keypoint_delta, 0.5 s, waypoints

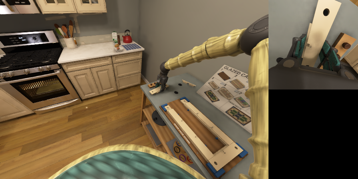R 248 587 644, 0 100 0, -53 0 85, 51. Base. Camera 617, 0 68 73, 100 0 0

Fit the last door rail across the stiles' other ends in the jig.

R529440440496500510508500490 B500500500
